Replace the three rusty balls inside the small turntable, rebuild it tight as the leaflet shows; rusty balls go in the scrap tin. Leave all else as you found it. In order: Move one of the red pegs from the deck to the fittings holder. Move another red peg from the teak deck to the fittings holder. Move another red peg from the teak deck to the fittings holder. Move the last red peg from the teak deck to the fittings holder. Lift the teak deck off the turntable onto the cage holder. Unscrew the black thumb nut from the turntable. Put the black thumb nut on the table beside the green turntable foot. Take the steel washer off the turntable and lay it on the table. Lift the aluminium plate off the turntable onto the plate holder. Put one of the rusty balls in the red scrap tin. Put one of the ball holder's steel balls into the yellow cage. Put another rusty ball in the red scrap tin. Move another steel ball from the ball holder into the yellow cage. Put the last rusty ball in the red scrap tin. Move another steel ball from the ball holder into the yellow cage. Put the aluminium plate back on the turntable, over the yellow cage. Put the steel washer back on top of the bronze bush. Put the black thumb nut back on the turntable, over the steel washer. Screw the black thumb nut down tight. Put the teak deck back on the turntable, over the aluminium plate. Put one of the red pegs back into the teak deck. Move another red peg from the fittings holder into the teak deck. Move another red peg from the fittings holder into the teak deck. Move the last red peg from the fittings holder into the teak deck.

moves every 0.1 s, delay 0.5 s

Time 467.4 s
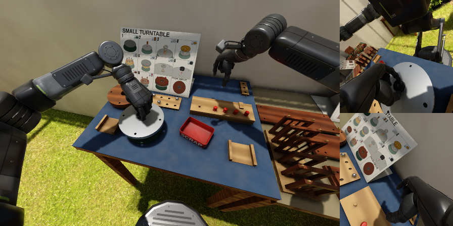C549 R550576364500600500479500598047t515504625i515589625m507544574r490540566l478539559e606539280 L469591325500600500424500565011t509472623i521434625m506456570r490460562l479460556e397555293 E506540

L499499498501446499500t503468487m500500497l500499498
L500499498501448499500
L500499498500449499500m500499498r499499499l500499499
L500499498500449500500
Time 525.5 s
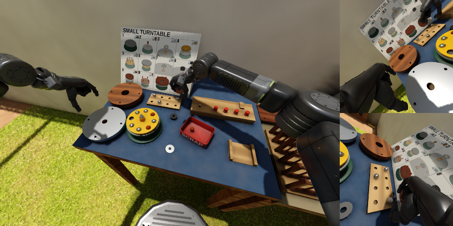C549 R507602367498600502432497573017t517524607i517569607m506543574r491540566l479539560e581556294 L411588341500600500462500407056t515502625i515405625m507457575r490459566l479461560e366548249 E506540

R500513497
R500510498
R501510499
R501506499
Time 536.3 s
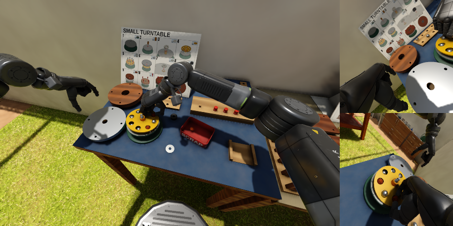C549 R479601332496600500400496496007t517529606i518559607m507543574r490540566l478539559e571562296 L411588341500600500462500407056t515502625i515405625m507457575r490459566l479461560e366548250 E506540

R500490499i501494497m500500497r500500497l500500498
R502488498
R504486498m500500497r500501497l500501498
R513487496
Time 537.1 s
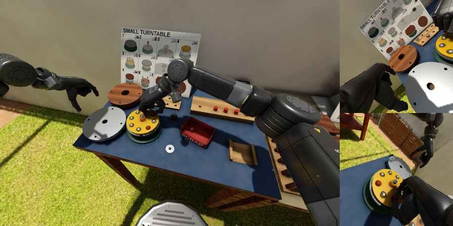C549 R479597332496600500400496496005t518532607i518560608m507543567r490540559l479540554e571561296 L411588341500600500462500407056t515502625i515405625m507457575r490459566l479461560e366548250 E506540

R560507481m500501499r500501499
R559507481499500498500
R555507483
R545508486500500498500
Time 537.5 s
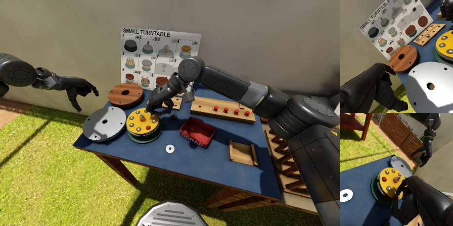C549 R489596329497600500400497496006t518532607i518560608m507544564r490541557l478541552e579560294 L411588341500600500462500407056t515502625i515405625m507457575r490459566l479461560e366548250 E506540

R532511490e524502481
R519510493
R508506497
hold
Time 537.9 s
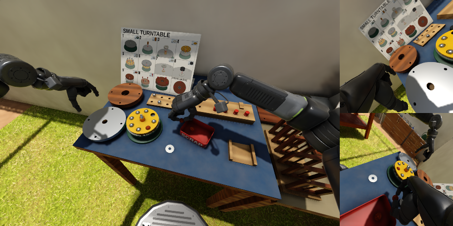C549 R511599323499600500400499498006t518532607i518560608m507545563r490542556l478542551e598562286 L411588341500600500462500407056t515502625i515405625m507457575r490459566l479461560e366548250 E506540

hold
hold
R501504499
R501509499
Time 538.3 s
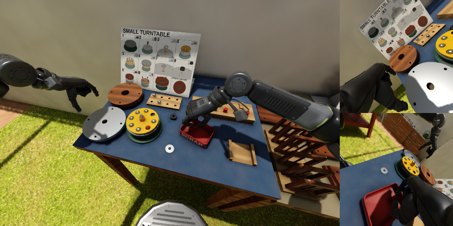C549 R523603319500600501400500498006t518532607i518560608m507545563r490542556l478542551e608563278 L411588341500600500462500407056t515502625i515405625m507457575r490459566l479461560e366548250 E506540

R501509499
R501504499
hold
hold
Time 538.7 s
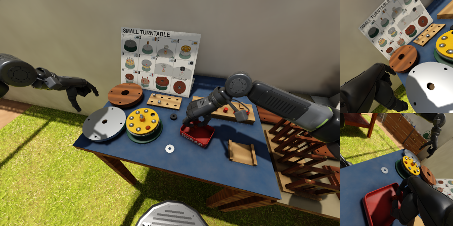C549 R523603320500600500400500497006t518532607i518560608m507545563r490542556l478542551e609563278 L411588341500600500462500407056t515502625i515405625m507457575r490459566l479461560e366548250 E506540

hold
Rt500502499i501497498
Rt501500500i500499500
Rt500499500i500501500
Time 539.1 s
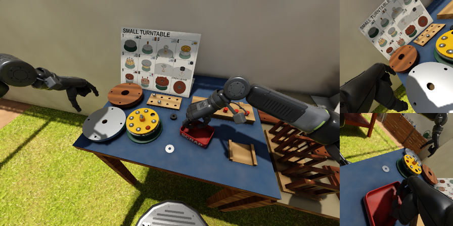C549 R523606319500600500400500498006t518532607i518560608m507545563r490542556l478542551e609565277 L411588341500600500462500407056t515502625i515405625m507457575r490459566l479461560e366548250 E506540

Rt500498500i500502500
Rt499495500i499506500m500499503r500499502l500499502
Rt499493500i499508500m500498507r500499504l500499503
Rt499495500i499507500m500498507l501498506
Rm500500507r500499506l500500504
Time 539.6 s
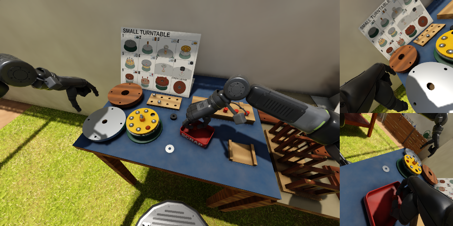C549 R523606319500600500400500498006t518531607i519560608m507545563r490542556l478542551e609565277 L411588341500600500462500407056t515502625i515405625m507457575r490459566l479461560e366548250 E506540

Rm500500505l500500502
Rr500500504l500500502
Rr500500502
Rr500500502
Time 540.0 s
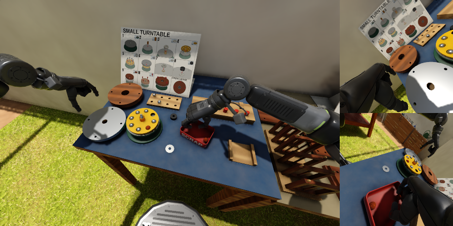C549 R523606319500600500400500498015t517525607i518567608m507543568r490541559l478540553e609565277 L411588341500600500462500407056t515502625i515405625m507457575r490459566l479461560e366548250 E506540

R498495502500501500500l500500501
R494488507500502500500
R484485517500503501500l501500501
R473489530500505501500l501499501
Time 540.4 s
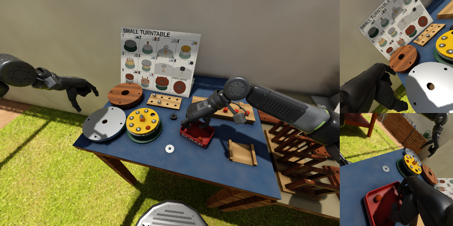C549 R523606319500600500400500498017t517524607i517570608m507543574r490540564l478540557e609565277 L411588341500600500462500407056t515502625i515405625m507457575r490459566l479461560e366548250 E506540

R462494541500507501500
R455496550501508501500e448494532
R452496552501508501500e442492531
R450495554501509501500e436491528
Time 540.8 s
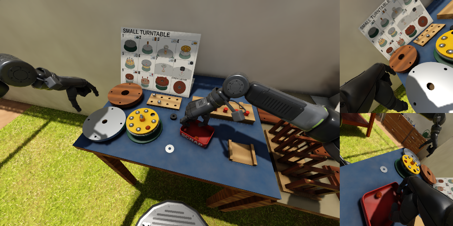C549 R521604321500600500400500499017t517524607i517570608m507543574r490540566l478540558e608564278 L411588341500600500462500407056t515502625i515405625m507457575r490459566l479461560e366548250 E506540

R453495551501509501500e434492523
R457495547502508501500e434491517
R467498537502507501500e443493510
R477504526e457497504
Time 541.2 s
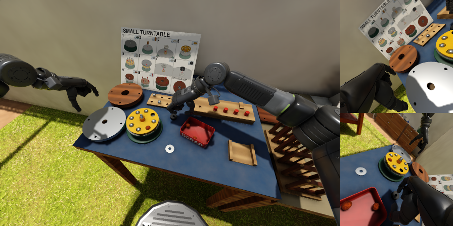C549 R506602337499600500400499508017t517524607i517570608m507543574r491540566l479539559e594563288 L411588341500600500462500407056t515502625i515405625m507457575r490459566l479461560e366549250 E506540

R488506515501503501500
R495505506
hold
R501499499
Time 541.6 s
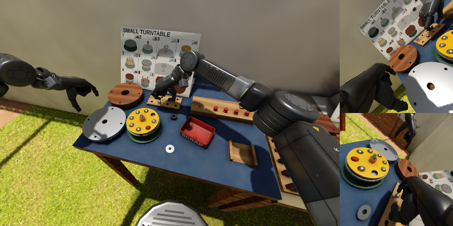C549 R489600356498600500402498518017t517524607i517570608m507543574r491540566l479539559e569559297 L411588341500600500462500407056t515502625i515405625m507457575r490459566l479461560e366548249 E506540

hold
hold
hold
R501506498
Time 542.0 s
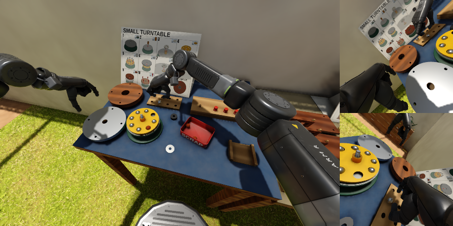C549 R484602361497600500402497522017t517524607i517570608m507543574r491540566l479539559e557559298 L411588341500600500462500407056t515502625i515405625m507457575r490459566l479461560e366548250 E506540

R501512497
R501515497
R500512498
R500511499
R500510499
R501506499
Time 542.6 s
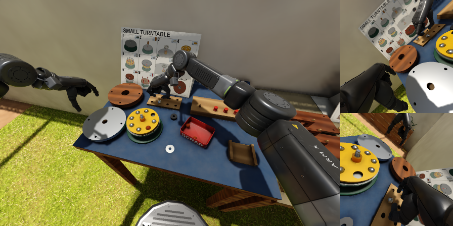C549 R484603361497600501402497522017t517524607i517570608m507543574r491540566l479539559e557559298 L411588341500600500462500407056t515502625i515405625m507457575r490459566l479461560e366548250 E506540

hold
hold
hold
Rt500505500i500495500
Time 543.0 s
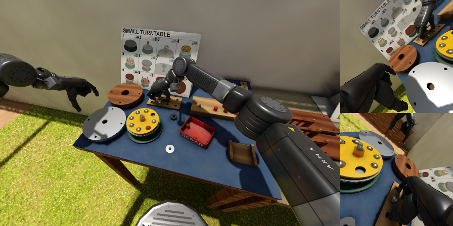C549 R484609361497600500402497522017t517524607i517570608m507543574r491540566l479539559e557562297 L411588341500600500462500407056t515502625i515405625m507457575r490459566l479461560e366548250 E506540

hold
Ri500495500
Ri501495500
Rt501501500i501495500
Rt501502500i501495500
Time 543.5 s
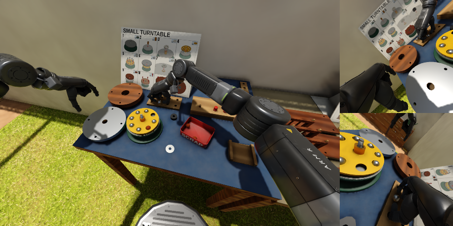C549 R484610361497600501402497522017t517524607i517570608m507543574r491540566l479539559e557563297 L411588341500600500462500407056t515502625i515405625m507457575r490459566l479461560e366548250 E506540

Rt500503500i500499500
Rt500504499
Rt500500499i500498499
Rt500501498i500495497m500500499r500500499l500500499
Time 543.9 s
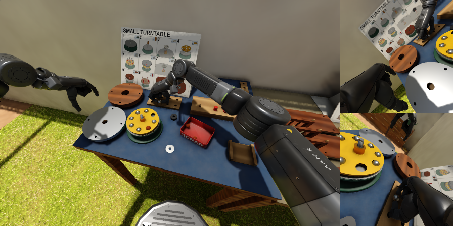C549 R484610361497600500402497522009t517529607i518564608m507543574r491540566l479539559e557563297 L411588341500600500462500407056t515502625i515405625m507457575r490459566l479461560e366548250 E506540

Rt500503498i501492497m500500497r500500497l500500497
Ri501494497l501500497
R501497499i501494498m500500497r500500497
R501493499t500502499i501496498m500500497r500500497l501501498
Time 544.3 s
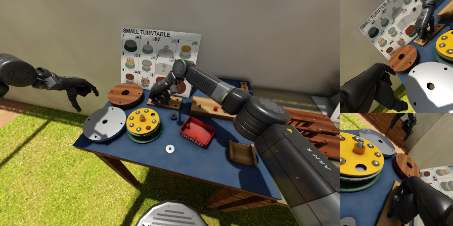C549 R484610361497600500402497522006t518532607i518562609m507543574r491540566l479539559e557563297 L411588341500600500462500407056t515502625i515405625m507457575r490459566l479461560e366548250 E506540

R501488499t500501499m500500497
R501484498r499501498l500501498
R500482494501499500500m500501499l499501499
R498481485501497500500
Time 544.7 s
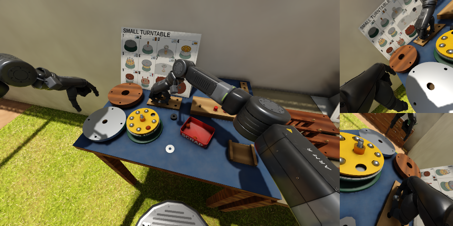C549 R484610361497600501402497522005t518531606i518560608m507543571r491540564l479539557e557563297 L411588341500600500462500407056t515502625i515405625m507457575r490459566l479461560e366548250 E506540

R496479472500493500500
R494477459500489501500e521493499
R492475449500487501500e522492499
R491474445500486501500e520491498
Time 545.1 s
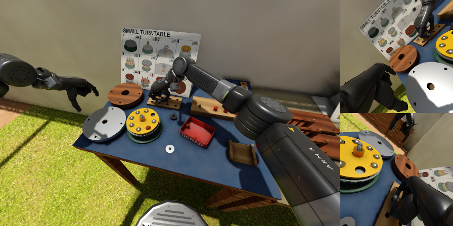C549 R484607361497600500402497522005t518531607i518560608m507543568r490540561l479540555e558562297 L411588341500600500462500407056t515502625i515405625m507457575r490459566l479461560e366548250 E506540

R492480451499488500500t500502498i501495498m500500499r500501499
R494490464499491500500t500503498m500500498r500501498l501500499
R496499478499494500500t500504498i501494497m500500497r500501498l501500498
R499501490t499502499i500496498m500500498r500501498
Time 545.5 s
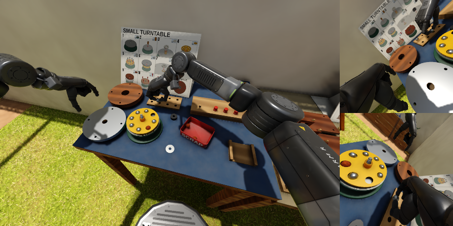C549 R482600352497600501401497514006t518531607i518560608m507544567r490541560l478541554e564560297 L411588341500600500462500407056t515502625i515405625m507457575r490459566l479461560e366548250 E506540

Rt499501499m500500501r500501500l501500500
Rt500501499r500500501l500500501
Rm500500502l500500502
Rr500499501
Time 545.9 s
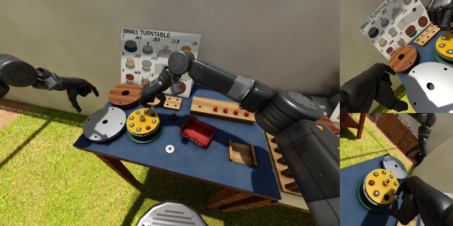C549 R479593335496600501400496499006t518531607i519560608m507544566r490542559l478541554e570558297 L411588341500600500462500407056t515502625i515405625m507457575r490459566l479461560e366548250 E506540

hold
hold
R501505498500501500500
R502511497500503500500
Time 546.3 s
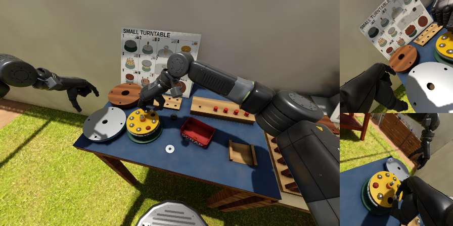C549 R479594332496600500400496496006t518531607i518560608m507544566r490542559l479541553e570558297 L411588341500600500462500407056t515502625i515405625m507457575r490459566l479461560e366548250 E506540

R502514497
R502510498
R501508498
R501507499
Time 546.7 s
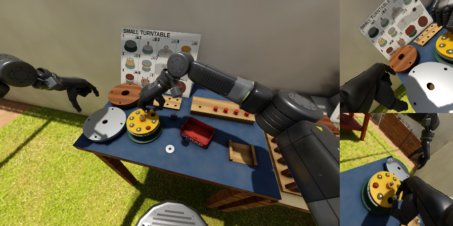C549 R479594332496600500400496496006t518531607i518560608m507544567r490541560l478541554e570558297 L411588341500600500462500407056t515502625i515405625m507457575r490459566l479461560e366548250 E506540

R501505499
hold
hold
hold
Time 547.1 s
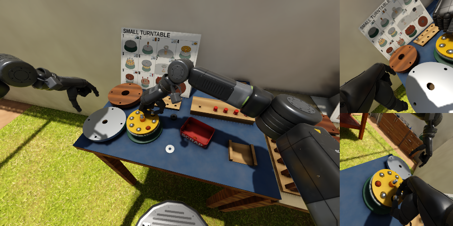C549 R479598332496600500400496499006t518531607i518560608m507544567r490541560l478541554e571561296 L411588341500600500462500407056t515502625i515405625m507457575r490459566l479461560e366548250 E506540

Rt500501499i501498499
Rt501500500i500499500
Rt500499500i500501500
Rt500498500i500502500
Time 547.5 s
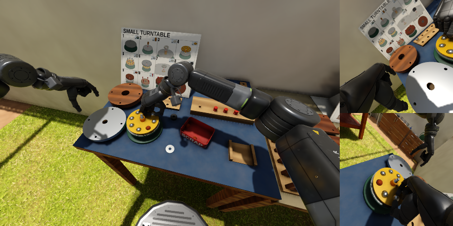C549 R479600332496600500400496499006t518531607i518560608m507544567r490541560l478541554e572562296 L411588341500600500462500407056t515502625i515405625m507457575r490459566l479461560e366548250 E506540

Rt499497500i499503500
Rt499496500i499504500
Rt499496500i499505500m500500503r500500502l500500502
Rm500499505
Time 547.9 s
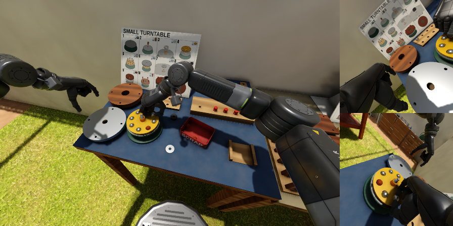C549 R479600332496600500400496499006t518531607i518560608m507544567r490541560l478541554e572562296 L411588341500600500462500407056t515502625i515405625m507457575r490459566l479461560e366548250 E506540

Rm500499505
Ri500501499m500500504r500500502l500500502
Ri500500499
Rr500500502
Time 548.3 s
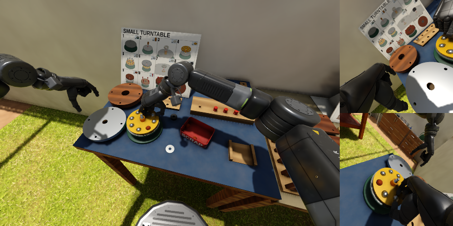C549 R479600332496600500400496499012t517527607i517564608m507544567r490541560l478541554e572562296 L411588341500600500462500407056t515502625i515405625m507457575r490459566l479461560e366548250 E506540

R501493498r500500502l500500501
R500483496
R500478494500506501500t500501500r500500502
R500482493500517501500r500499501l501499501e512484500
R500489491500527500500r500499501
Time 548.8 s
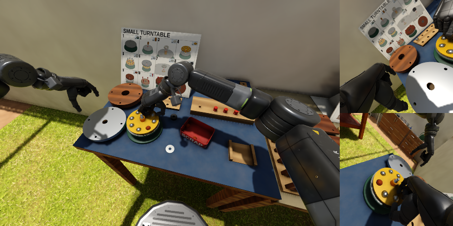C549 R479600332496600500400496499015t517525607i517567608m507544573r490541563l478541557e572562296 L411588341500600500462500407056t515502625i515405625m507457575r490459566l479461560e366548250 E506540

R499492488500533500500
R499492486500536500500
R499491485500537500500
R498491485500537500500
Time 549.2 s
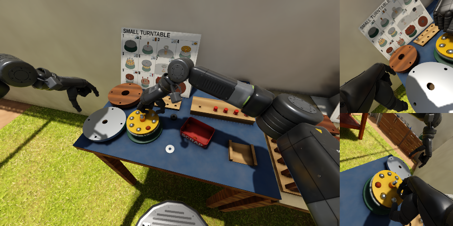C549 R479596331496600500400496501015t517525607i517567608m507544574r490541565l478541558e572560296 L411588341500600500462500407056t515502625i515405625m507457575r490459566l479461560e366548250 E506540

R498491484500537501500
R498492485500537501500
R499492486500537500500
R498493487500538500500
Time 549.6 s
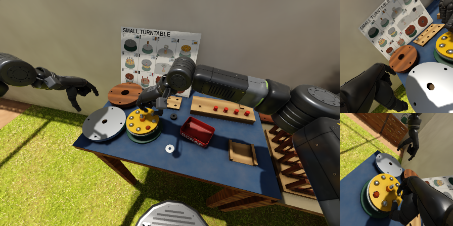C549 R479592327497600502408496539014t517526607i517567608m507544574r490540566l479540559e578552295 L411588341500600500462500407056t515502625i515405625m507457575r490459566l479461560e366548250 E506540

R499495488500538500500e464488505
R499497489500535500500e464489503
R499500489500530499500
R499506490500522499500
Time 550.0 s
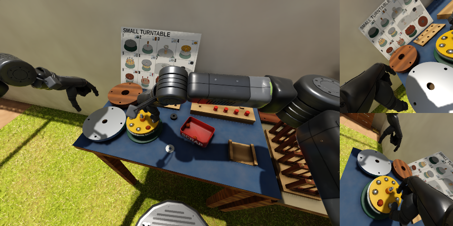C549 R478589322497600503436496577014t517526607i517567608m507544574r490540566l479540559e575547296 L411588341500600500462500407056t515502625i515405625m507457575r490459566l479461560e366548250 E506540

R500515491
R501517494499504500500
hold
hold
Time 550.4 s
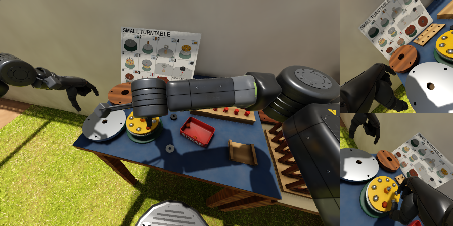C549 R478588318499600504479495598014t517526607i517567608m507544574r490540566l479540559e563543298 L411588341500600500462500407056t515502625i515405625m507457575r490459566l479461560e366548250 E506540

R500499499
hold
hold
hold
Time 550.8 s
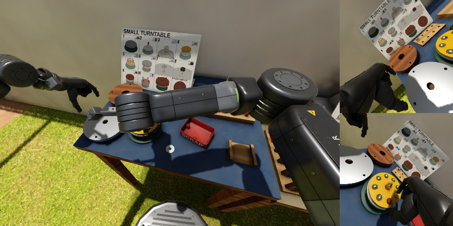C549 R477593315500600504499496600014t517526607i517567608m507544574r490540566l479540559e557545299 L411589341500600500462500407056t515502625i515405625m507457575r490459566l479461560e367549250 E506540

R501506499
R501512499
R500515499
R500513499
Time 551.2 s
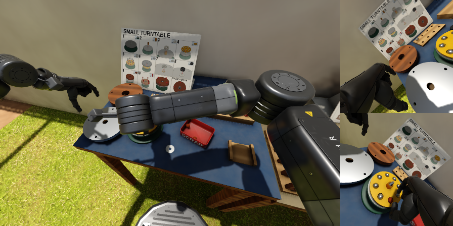C549 R477593315500600504499496600014t517526607i517567608m507544574r490540566l479540559e557546299 L411588341500600500462500407056t515502625i515405625m507457575r490459566l479461560e366549250 E506540

R501511499
R501509499
R501506499
hold
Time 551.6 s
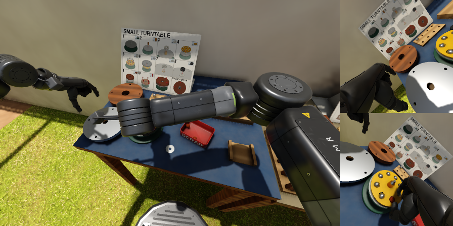C549 R477596315500600504499496600014t517526607i517567608m507544574r490540566l479540559e557547299 L411588341500600500462500407056t515502625i515405625m507457575r490459566l479461560e366549250 E506540

hold
hold
Ri500500501
hold
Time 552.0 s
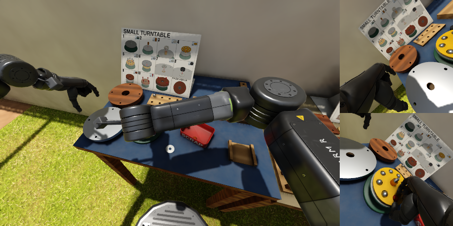C549 R477601315500600504499496600014t517526607i517567607m507544574r490540566l479540559e556550299 L411588341500600500462500407056t515502625i515405625m507457575r490459566l479461560e367549250 E506540

Rt500505500i500496501
Ri500495500
Ri500495500
Rt500502500i500495500
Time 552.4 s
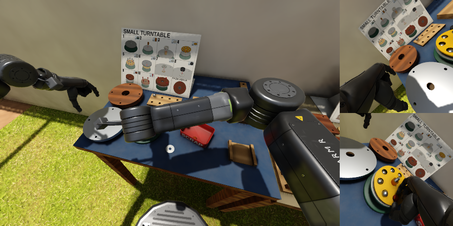C549 R477601315500600504499496600014t517526607i517567607m507544574r490540566l479540559e556550299 L411588341500600500462500407056t515502625i515405625m507457575r490459566l479461560e366549250 E506540

Ri500495500
Rt500502499i500495500m499500501
Rt500500499i500499499
Rt501503498i501497498m500500498r500500498l500500498
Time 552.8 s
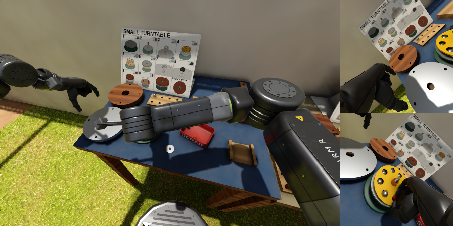C549 R477601315500600504499496600008t517530607i518563608m507544574r490540566l479540559e556550299 L411589341500600500462500407056t515502625i515405625m507457575r490459566l479461560e366549250 E506540

Rt501505497i501496497m500500497r500500497
Rm500500497r500500497l501500497
R501498499t500505497i501494497m500500497r500500497
R501495499m500500497r500500497l501501498e498494500
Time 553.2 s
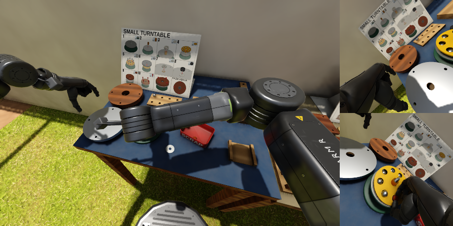C549 R477601315500600504499496600006t517531607i518560608m506544574r490540566l479540559e556550299 L411589341500600500462500407056t515502625i515405625m507457575r490459566l479461560e366549250 E506540

R501492499i501493497m500500497r500500497l500500498
R501490499
R502488499m500500497r500500497l500500498
R506485500
